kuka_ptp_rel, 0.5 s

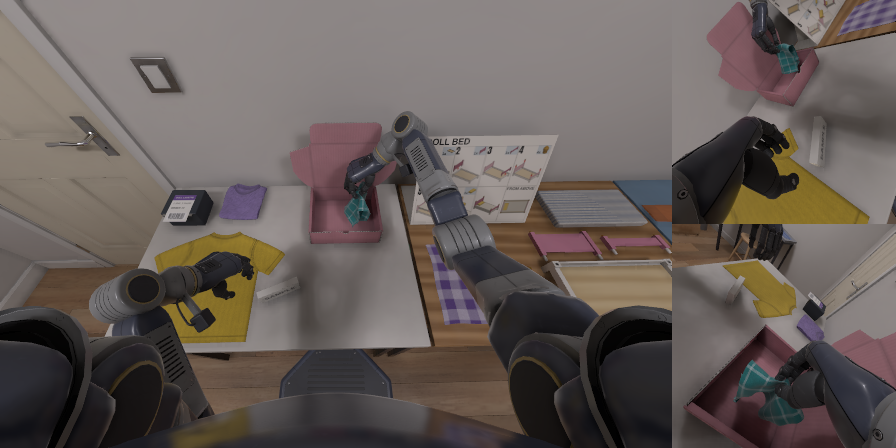R joints 6 59 -27 41 60 -93 -83, 588 -71 934, 0 0 -100, -12 99 0, 0, tips 14 41 124, 21 55 125, 4 55 125, -12 49 122, -28 50 109. L joints 3 -16 30 134 40 -97 -48, 298 237 933, 0 0 -100, -86 51 0, 39, tips 15 -20 125, 21 -74 126, 4 -74 126, -13 -74 122, -28 -76 110. Torso joints 637. Base. Head 0 56. Camera 104 0 1486, 56 0 -83, 0 -100 0

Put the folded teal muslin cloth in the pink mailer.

R: PTP_REL {A1 2.38, A2 -0.78, A3 0.23, A4 -2.58, A5 -0.40, A6 0.32, A7 -4.66}
L: GRIP(39.0)
